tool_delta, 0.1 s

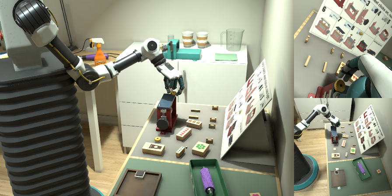R 95 593 1351, -1 100 0, 86 1 -51, 30, tips 15 24 125, 23 69 125, 6 69 125, -10 42 58, -22 41 53. Base. Camera 728, -2 42 91, 100 4 0

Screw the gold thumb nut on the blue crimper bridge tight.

R500500501500500440501t500500500i500500500m500500500r500501504l500499502 B500500500
